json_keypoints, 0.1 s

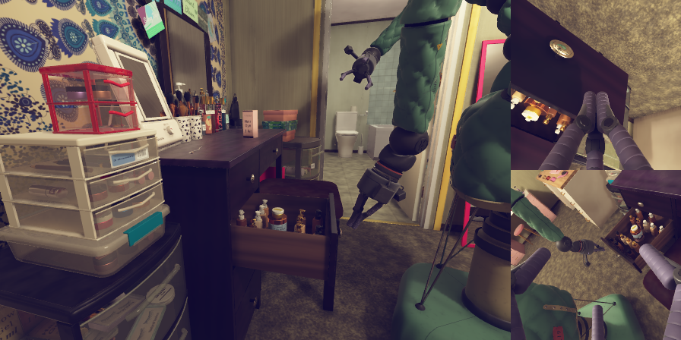R 494 -44 532, -2 91 -41, 100 -2 -9, 102. L 375 340 127, 40 14 -91, -92 14 -38, 2. Camera 234 964 423, 57 -78 -24, -81 -59 -2
{"right": {"points": [496.2, -153.8, 581.3, 433.0, -43.5, 537.1, 554.5, -45.4, 526.8]}, "left": {"points": [328.0, 323.6, 236.1, 365.4, 341.8, 123.0, 385.4, 338.8, 131.3]}}

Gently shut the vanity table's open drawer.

{"right": {"points": [496.3, -154.0, 581.2, 433.0, -43.7, 537.1, 554.5, -45.5, 526.8]}, "left": {"points": [333.0, 325.9, 217.7, 370.5, 345.1, 104.9, 388.8, 341.4, 112.1]}}
